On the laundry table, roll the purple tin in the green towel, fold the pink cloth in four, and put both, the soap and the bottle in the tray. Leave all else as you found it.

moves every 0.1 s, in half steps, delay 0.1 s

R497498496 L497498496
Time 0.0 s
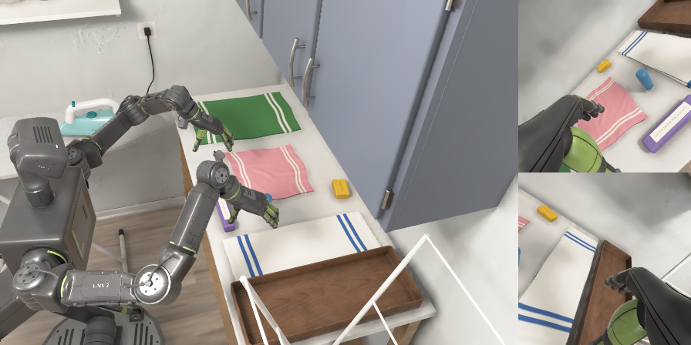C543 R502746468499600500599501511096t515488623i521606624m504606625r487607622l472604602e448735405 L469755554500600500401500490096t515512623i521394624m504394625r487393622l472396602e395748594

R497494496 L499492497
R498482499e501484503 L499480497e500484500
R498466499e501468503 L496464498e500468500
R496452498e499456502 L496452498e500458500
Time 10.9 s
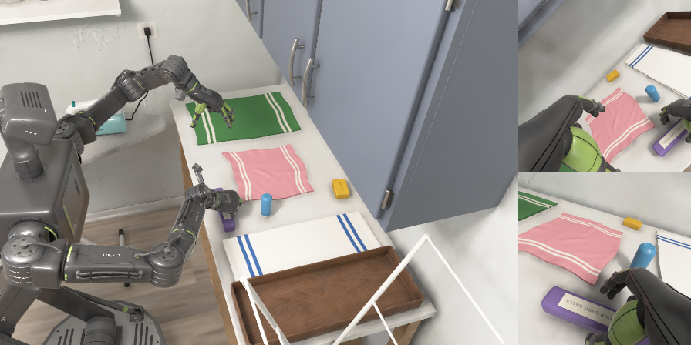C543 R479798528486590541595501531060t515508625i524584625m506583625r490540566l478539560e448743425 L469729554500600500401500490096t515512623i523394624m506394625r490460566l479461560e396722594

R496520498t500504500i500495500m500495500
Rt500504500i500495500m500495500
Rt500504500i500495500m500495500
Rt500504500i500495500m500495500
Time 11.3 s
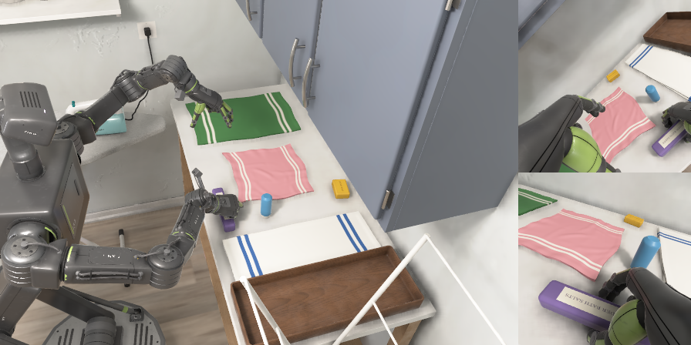C543 R479802528487590541595500531049t515513625i524577625m506577625r490540566l478539560e447745425 L469729554500600500401500490096t515512623i523394624m506394625r490460566l479461560e396722594

Rt500504500i500495500m500495500
Rt500504500i500495500m500495500
Rt500505500i500495500m500495500
Rt500505500i500495500m500495500
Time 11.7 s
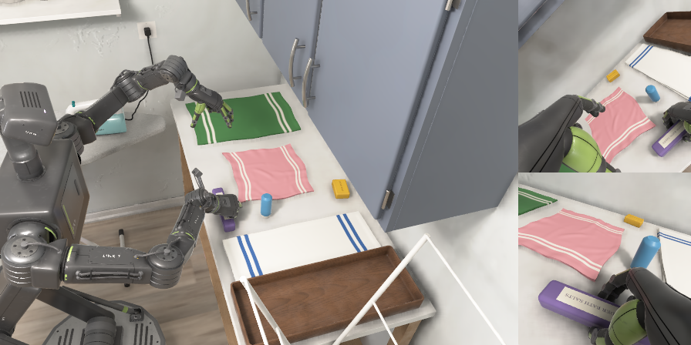C543 R479802528487591540595500531039t515517625i524571626m506571625r490540565l478539560e447745426 L469729554500600500401500490096t515512623i523394624m506394625r490460566l479461560e396722594

Rt500499500i500497500m501500500
Rt500510498i499495499m500496498r500500499l500500499
Rt501520495i499491497m500491496r500500497l501500497
Rt502528493i499487496m499487495
Rr500500497l501501497
Rt502528493r500500497l501501497
Ri498488497
Rr500500497l500500498
Rl500500498
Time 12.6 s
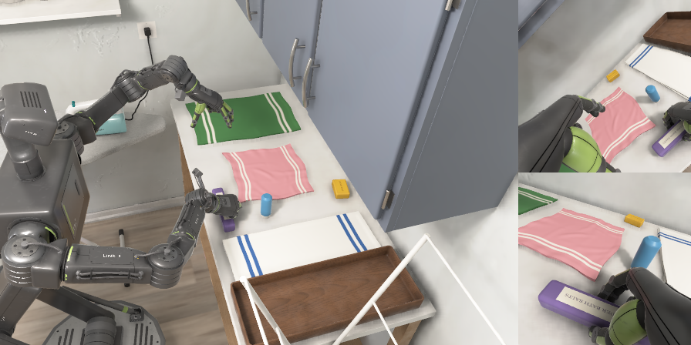C543 R479802528487591540595500531034t515519624i524568625m506568625r490541561l479540555e447745426 L469729554500600500401500490096t515512623i523394624m506394625r490460566l479461560e396722594

R497498496 L501500498t500495501i501508501m500506500
R497472496500502500500r500501497l500501498 L509516500500496500500t500488501i501515501m500512500
R505440491500508500500 L519536503500492500500t500488501i500514501m500512500
R528414470503530499500 L529556505500488500500t500487500i500511500m500512500
R547406442502550501500r500501498l500501499e511448476 L537570507501484498500t500488500i500511500m500512500
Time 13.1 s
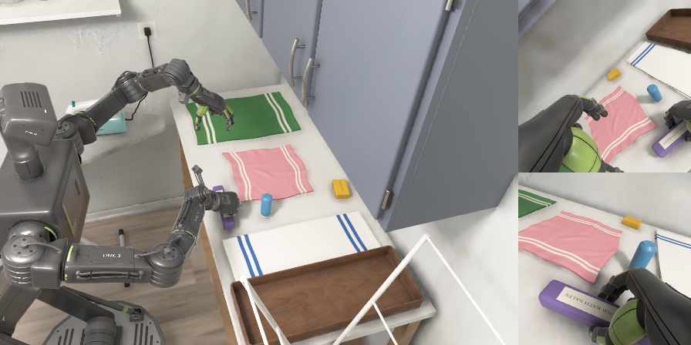C543 R479796528488591540596500529034t515519624i523568625m506568625r490542558l478541552e448743425 L472733555500600499401500487081t515502624i524408626m506404625r490460566l479461560e396724594

R557404428500560500500 L544578508501482498500t500487500i500511500m500512500
R559408429500564500500 L545582509500480500500t500489500i500505500m500512500
R561422433500568500500 L545584509500480500500t500490500i500503500m500504500r500500499l500500499e517526489
R564438437500568500500 L545582509501480498500t500498500i500503500m500504500r499500500
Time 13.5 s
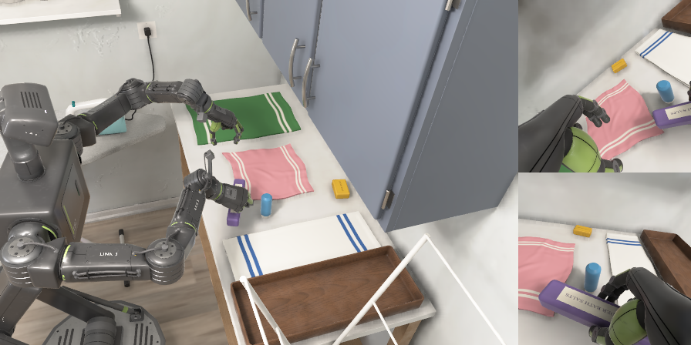C543 R492777514505590542599500487034t515519624i523568625m506568625r490542557l478542551e450732421 L481751557500600500404500474054t515488624i524420626m506419625r490460566l479461560e399730592

R565458442500566500500 L541574508501482498500t500494499i500505499m500504499r500500499
R564474448500562500500e494480545 L536566506501486498500t501482496i499512498m500512497r500499498l501499498
R551484460498548499500 L525546504501490498500t500495500i500503500m500503500r500499500l501500500
R534488471498534499500 L514528503500492500500t500506501i500497501m500497501r500500501
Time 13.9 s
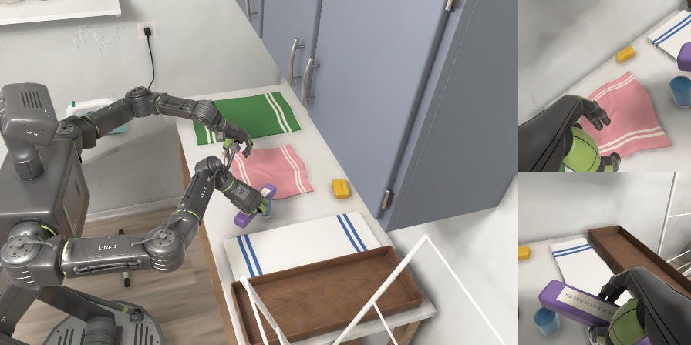C543 R507768502524591535581501441034t515519624i523568625m506568625r490542557l478542551e449727427 L491768560500600500408500461038t515478623i523426625m506425624r490460565l478461559e403736589

R516492483501518498500 L505512498
hold
R497496496
hold
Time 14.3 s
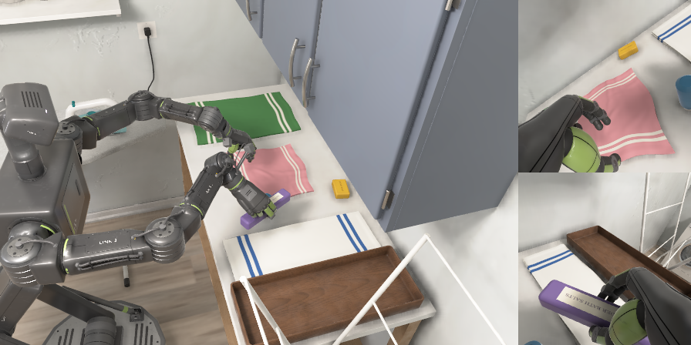C543 R513767498530590530570501429034t515519624i523569625m506568625r490542557l478542551e448726430 L493772560500600500409500458045t515483624i524423626m506423625r490460566l479461559e404738588

L498496499
hold
L496494498
hold
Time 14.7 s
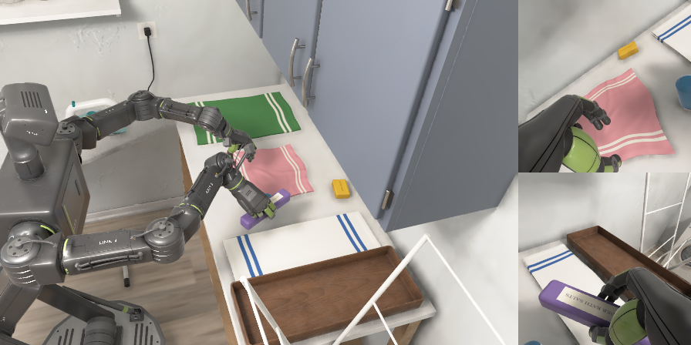C543 R513767498530590530570500429034t515519624i523569625m506568625r490542557l478542551e448726431 L493772560500600500409500458046t515484624i524423626m506423625r490460566l479461559e404738588

R497496496500500500500 L497494496
hold
hold
hold
B501500502
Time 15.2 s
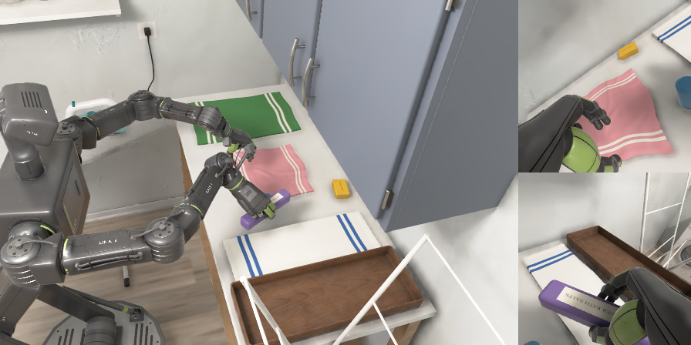C543 R513767498530591530570500429034t515519624i523569625m506568625r490542557l478542551e448726431 L493772560500600500409500458046t515484624i524423626m506423625r490460566l479461559e404738588

B504500508
B509500517
B514500527
B518500536
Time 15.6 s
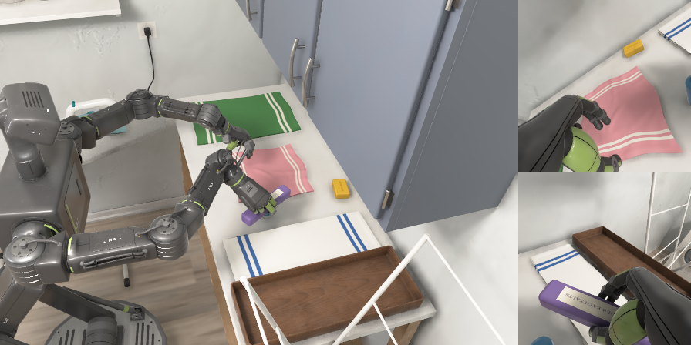C543 R514767504529590531573500432034t515519624i523569625m506568625r490542557l478542551e451726433 L492771565500600500411500455046t515484624i524423626m506423625r490460566l479461559e403738589

B523500544
B527500551
B530500558
B532501564
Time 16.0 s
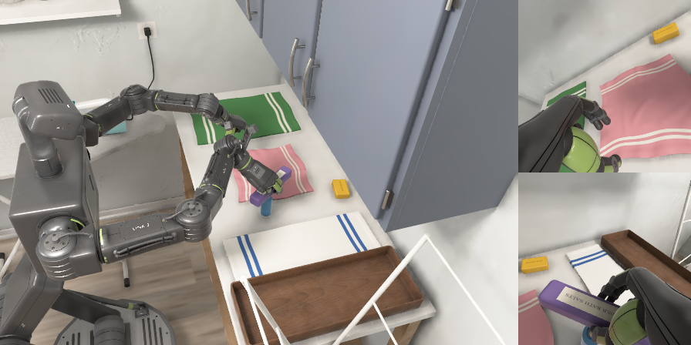C543 R518767527524591535582500443034t515519624i523569625m506568625r490542557l478542551e464726448 L488772585500600500418500443046t515484624i524423626m506423625r490460566l479461559e397738596

B535501569
B538501573
B540501577
R499496497 B540502580
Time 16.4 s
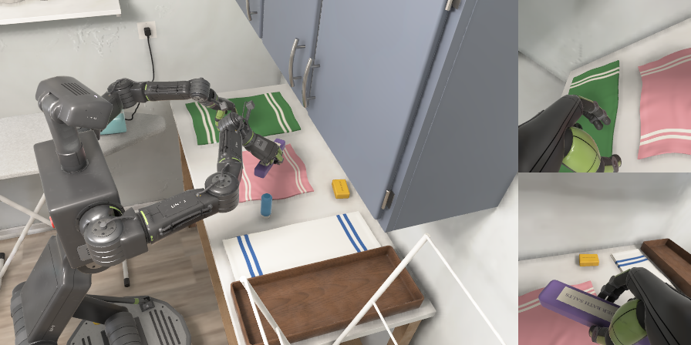C543 R517767564516590539592500462034t515519624i523569625m506568625r490542557l478542551e481726473 L475772614500600500432500426046t515484624i524423626m506423625r490460566l479461559e384738604

B541502580
Rm500489497r500501499 B541501580
B541501580
B539501578
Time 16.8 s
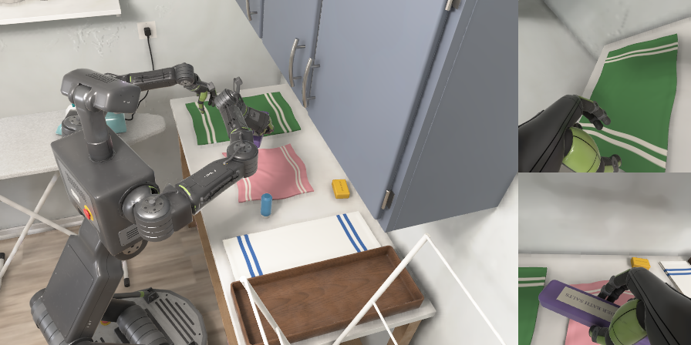C543 R506767604506591542599500485034t515519624i523569625m506569625r490543556l478542551e494726507 L453772642500600500453500412046t515484624i524423626m506423625r490460566l479461559e368738611

B538501575
B536501570
L499496497502500501500 B534501565
B530501559
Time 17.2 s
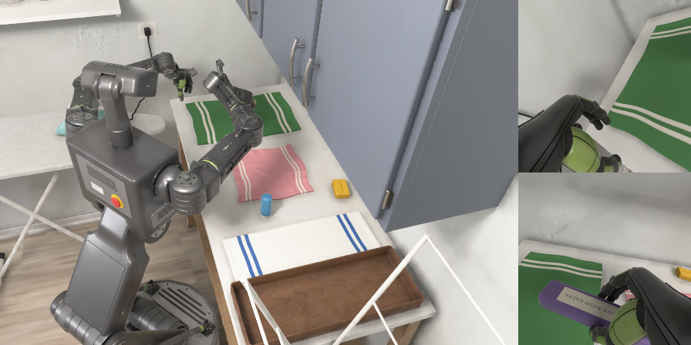C543 R488767637496591542600500508034t515520624i523569625m506569626r490543556l478542551e498726541 L428772663500600500473500404046t515484624i524423626m506423625r490460566l479461559e351738613

B527501553
B523500546
B519500538
L501496494 B515500529
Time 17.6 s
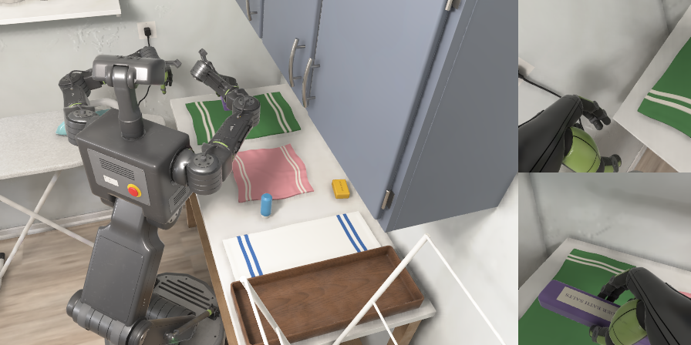C543 R471767658490591541597500523034t515520624i523569625m506569626r490543556l478542551e496726565 L408772674500600500489500401046t515484624i524423626m506423625r490460566l479461559e339737612

B510500520
B506499511
hold
hold
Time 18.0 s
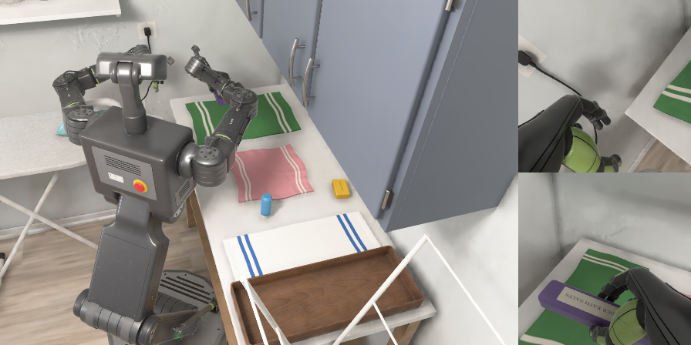C543 R465767664488591541596500528034t515520624i523569625m506569626r490543556l478542551e494726575 L401772676500600500494500400046t515484624i524423626m506423625r490460566l479461559e334737611

hold
hold
hold
hold
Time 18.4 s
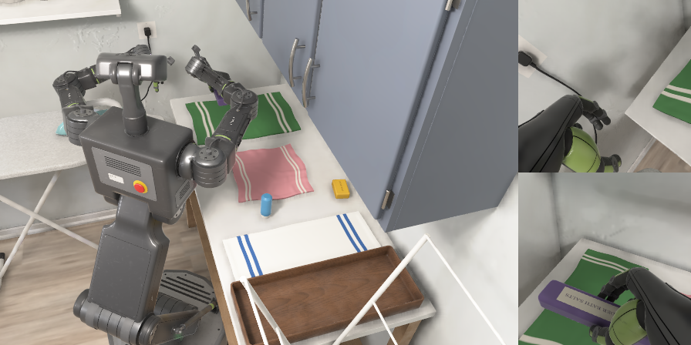C543 R466767664488590541596500528034t515520624i523569625m506569626r490543556l478542551e494726575 L401772676500600500494500400046t515484624i524423626m506423625r490460566l479461559e335738611

hold
hold
R503522495
R505550496
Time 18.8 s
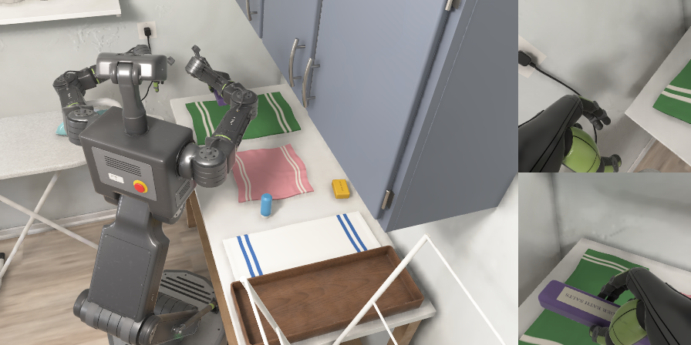C543 R466768664488590541596500528034t515520624i523569625m506569626r490543556l478542551e494726575 L401772676500600500494500400046t515484624i524423626m506423625r490460566l479461559e335738611

R506566497
R506568497500502500500
R506570497
R505570496e488536501
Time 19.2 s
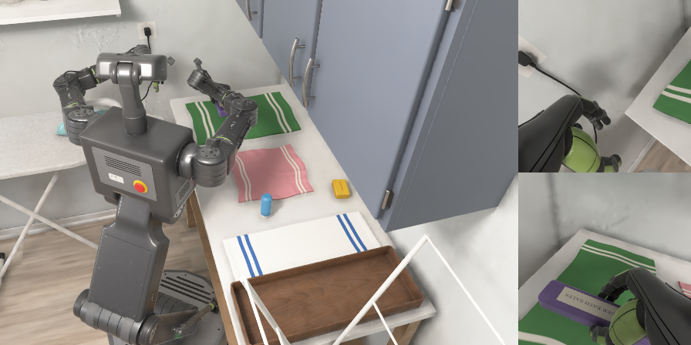C543 R467783664488591540596501527034t515520624i523569625m506569626r490543556l478542551e494734575 L401772676500600500494500400046t515484624i524423626m506423625r490460566l479461559e335738611

R505568496e489530499
R506562497e488540496
R506546497e488540496
R502528496500502500500e486530497
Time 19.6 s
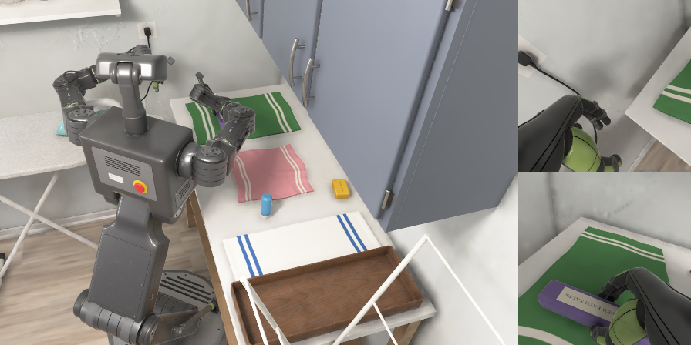C543 R468798664488591540596501527034t515520624i523569625m506569626r490543556l478542551e493742574 L401772676500600500494500400046t515484624i524423626m506423625r490460566l479461559e335738611

R500510496
hold
hold
hold
Rt503520496i499490498m500491497
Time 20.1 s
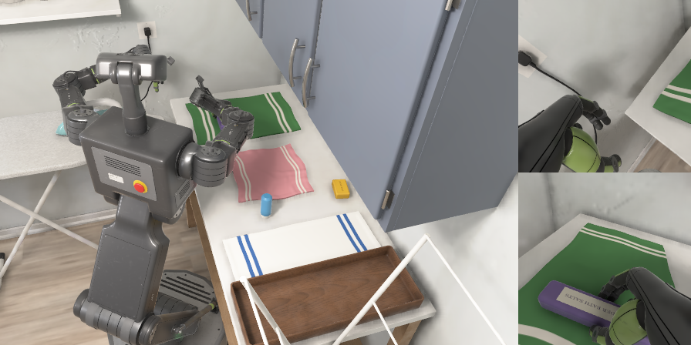C543 R468801664489591541596500527034t515520624i523569625m506569626r490543556l478542551e491746574 L401772676500600500494500400046t515484624i524423626m506423625r490460566l479461559e335738611

R501494498t501507499i500497499m500497499
R501492498t500499500i500501500m500501500
R502490496t500497500i500503500m500503500
R502488496t500495500i500505500m500505500
R502486496t500493500i500510500m500510500r500498503l500499501
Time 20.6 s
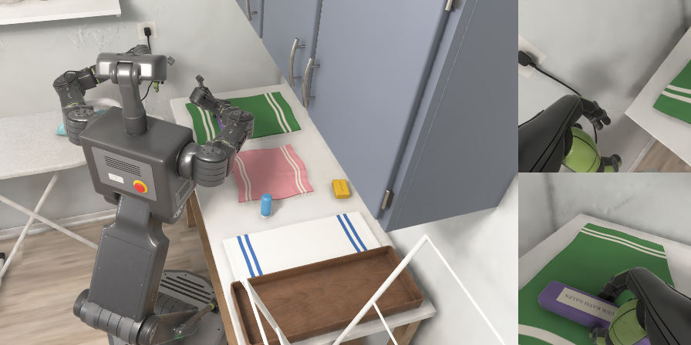C543 R467800664488591540596500527039t515517625i524571626m506571626r490543556l478542551e491745574 L401772676500600500494500400046t515484624i524423626m506423625r490460566l479461559e335738611

R502466496t500495500i500508500m500508500r500499503l501498505
R498444495500496500500t500499500i500504500r500498506l500499504
R492438482497482494500t500502500m500501500r500499503l500499503
R485448469491464486500r500500502l500500502e537464495 L504498497
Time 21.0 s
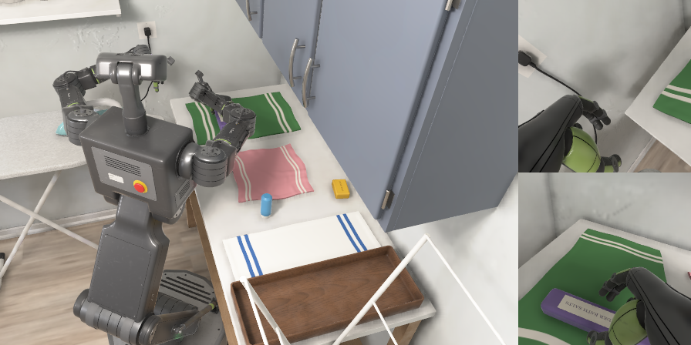C543 R467793664488591540596500528053t515511625i524579626m506580626r490542560l478540555e493742574 L401772676500600500494500400046t515484624i524423626m506423625r490460566l479461559e335738611

R478470461487452482500r500500502 L514504499500498500500
R472490455484444480500t500501500l501500502 L530510503500496500500
R471500453483440477500r500500502 L547518505500494500500
R471500453485440478500r500500502l500500502e528482490 L558524506502492501500
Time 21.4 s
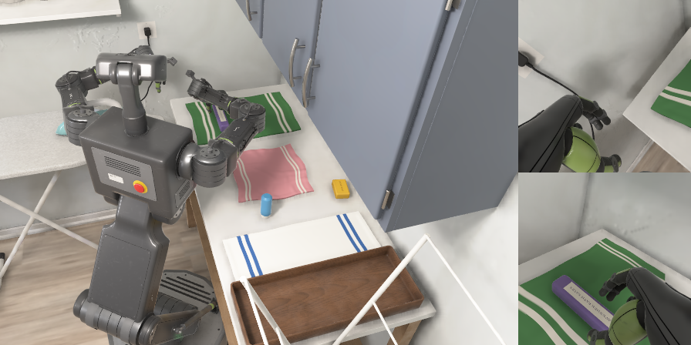C543 R463786656489595528581492558051t515514625i524579626m506580626r490541563l478540557e502736572 L404773677500600500495500400046t515484624i524423626m506423625r490460566l479461559e338738613

R469500452485442478500r500500502l500500502e523476492 L566530508502490501500
R469500452485442478500e521478491 L570532508500490500500
R468500453485440478500r500499501e518478492 L570530508501490498500
R468500453484440480500r500499501 L569528508503492499500
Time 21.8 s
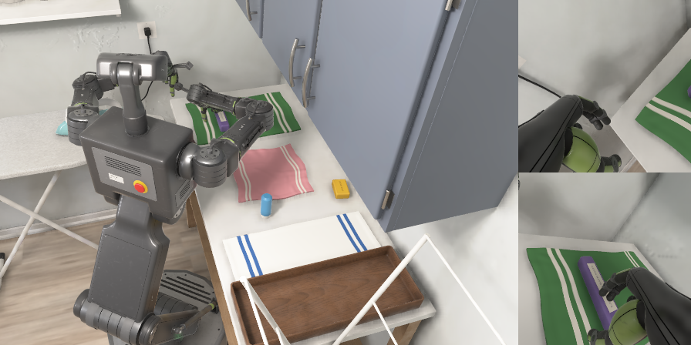C543 R456787645497599514545489589051t515514625i524579626m506580626r490541565l478540559e508732569 L418780679500600500502500400046t515484624i524423626m506423625r490460566l479461559e352741617

R469500452484444480500 L561526505502492501500
R472498455485448481500 L550518504500494500500
R480500466490460485500l501499500 L535512503501496498500
R487500477492474489500 L522508501501496498500
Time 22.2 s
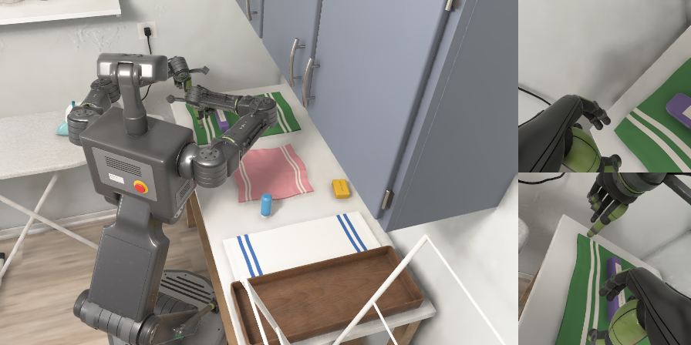C543 R450787635509600503503496600051t515514625i524579626m506580626r490540566l478540559e511727568 L432786681500600500508500400046t515484624i524423626m506423625r490460566l479461559e366744618

R492498489496488495500
L503498499
hold
hold
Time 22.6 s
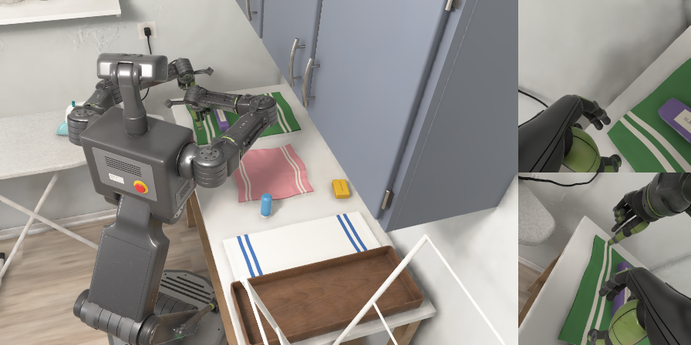C543 R448788632514599501490500600051t515514625i524579626m506580626r490540566l479539560e510726568 L434788681500600500510500400046t515484624i524423626m506423625r490460566l479461559e369745618

R502502496 L501502498
R503524499500502500500 L499524502502492501500
R505548503501506498500 L496548507502484501500
R506560506501508498500 L499560511500482500500
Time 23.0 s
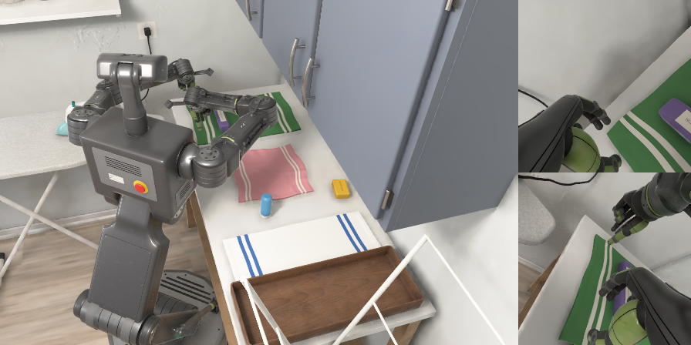C543 R448790632514599501491500600051t515514625i524579626m506580626r490540566l479539560e510728568 L434790682500600500512500401046t515484624i524423626m506423625r490460566l479461559e370746618

R505560503502506501500 L497558510500482500500
R503544499502504501500 L498548504
R502528496 L501534498
R502516496 L500518496
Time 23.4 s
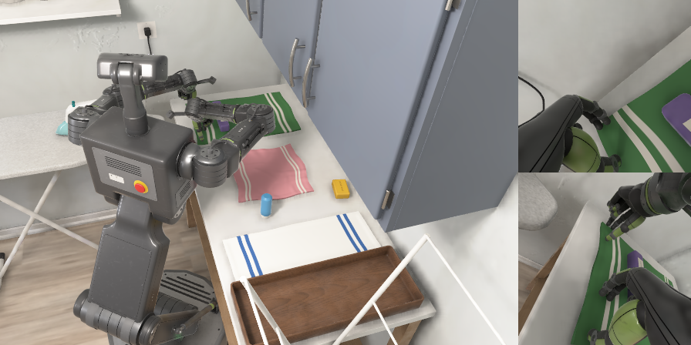C543 R449802634514599501496500600051t515514625i524579626m506580626r490540566l479539560e508736569 L434803684500600500523500403046t515484624i524423626m506423625r490460566l479461559e374751616

R501510498 L500510496
Lm501500500
L499508497
hold
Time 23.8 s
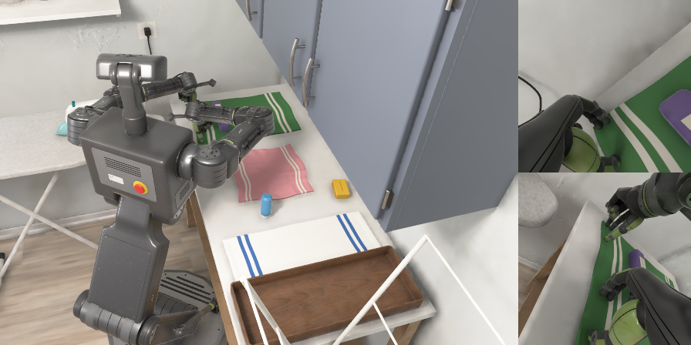C543 R449804634514599502496499600051t514514625i523579625m506580626r490540566l479539560e508737569 L434804684500600501523501403046t515484624i523422626m506422625r490460566l479461559e375752616

Rt501501500i500501500m500499499
hold
Li501501499
Ri501501500
Rt501506499i501496500m500496500 Lt500495501i500505500m500504501
Rt501505500 L500508496t500495500
R502508501t501505500i500495500m500496500 L502508492m500505500
R501508503t500504500m500496500 L500508491t500494500i500505500m500506500
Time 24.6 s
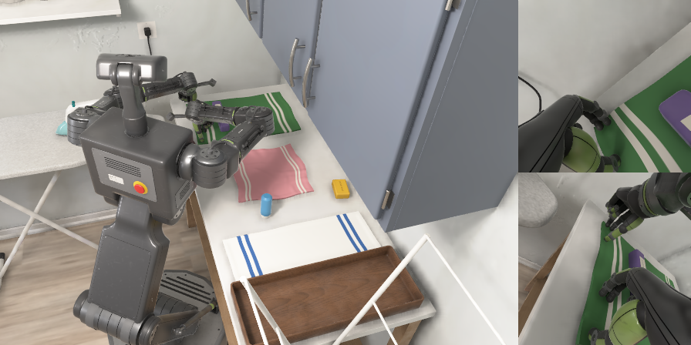C543 R449804634514599502496499600046t515516624i524578625m506576625r490540566l479539560e508737569 L434804684500600501523501403043t515483625i524426625m507425626r490460566l479461559e375752616

R501508503t500504500i500495500m500496500 L499508490t501495500i500505500
R501508503t500504500m500496500 Lt501495500i500505500m500505500
Rt501504500i500496500m500496500 L499508493t501495500i500505500m500505500
R502506501t501505500i500496500m500496500 L500508491t500495500i500506500m500505500
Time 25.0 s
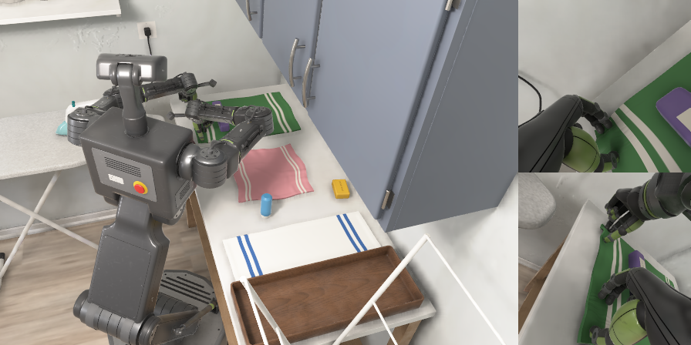C543 R449804635514599502496499600039t514519624i524573625m506571625r490540566l479539560e507737569 L434804683500600501523501403033t515478625i524430626m507431625r490460566l479461559e375752616

R501508503m500496500 L500508491t501495500i500506500m500505500
R501508503t501499500i500496500m500496500 L499508490t501494500i500506500m500505500
R501506503i500497501m500496501 L499508490t501494500i500506500m500505500
R501506503i500497501m500496501 L500508491t501494500i500506500m500505500
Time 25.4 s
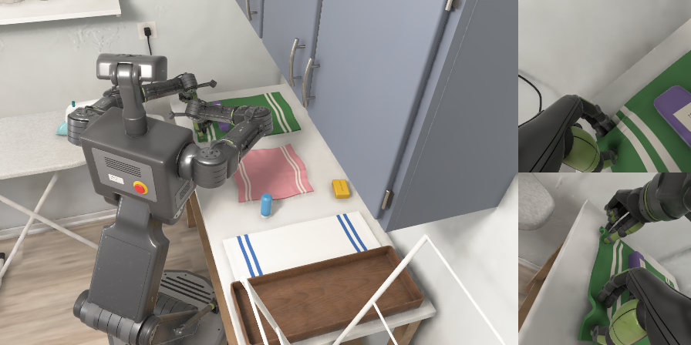C543 R449804636514599502496499600032t514521624i524569625m506567625r490540566l479539560e507738569 L435804682500600501523501403023t514474625i524436626m507437625r490460566l479461559e374753616

R502508501i500497500m500496500 L499508493t500494500i500507500m500505500
R502508501i500496500m500494500 L500510491t501494499i500507499m500505500
R501508503i500496500m500494500 L499510490t501493499i500507499m500505500
R501508503 L499508490t501494499i499507499m500505500
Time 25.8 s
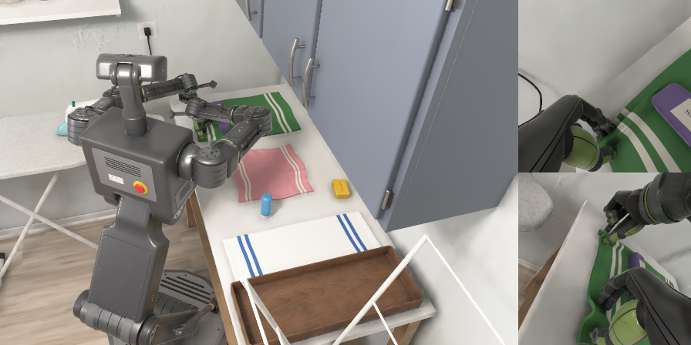C543 R449804638514599502496499600030t514518624i523564625m506561625r490540566l479539560e506738570 L435804681500600501523501403011t514469625i524444626m507443625r490460566l479461559e374753616

R502508501i500497501m500494500 L499508493m500505500
R502508501i500497501m500494500 L499508493t500495500i499505499m500505500
R502508501i500497501m500494500 L499508490t500499500i500506499m499505500
R502508501i501496500m500494499 L499510488t500497499i499502499m499502499
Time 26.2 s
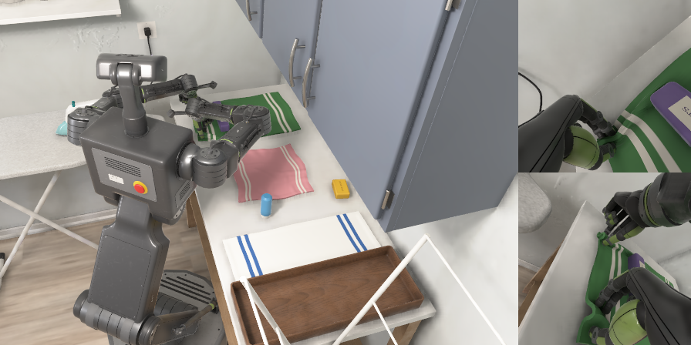C543 R449804639514599502496499600024t514518624i523559625m506555626r490540566l479539560e505738570 L435804680500600501523501403004t515466625i524448626m507447626r490460566l479461559e374753616

R502508501i501496500m500494499 L501510489t502482494i497509496m499509495r500500499l500499499
R501506498i501496500 L501508489t504468487i495514494m498514492r500500497l500500498
R500502496i500496500 L500502491t505460480i494520491m498519489l501500497
R500488496i500496500 L499490493r500500497l501500497
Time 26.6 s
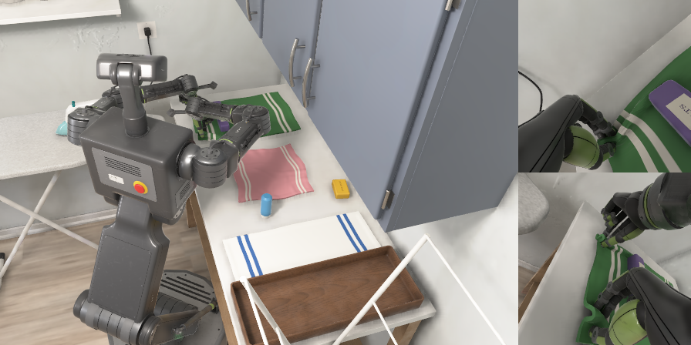C543 R449804640514599502496499600017t515518624i524553625m506548625r490540566l479539560e505738570 L435804679500600501523501403002t515465625i524449626m508448625r490460565l479461558e373753616

R500476496i500496500 L498478495t505461480r500500497
R500476496t500505500 L499478497i494520490l500500498
Rt501519497i498494498m500494497r500500499l500501499 Lm498518489r500500497l500500498
Rt503533490i496488494m499487492r500500497l500500498 L500494496t505461480l500500498
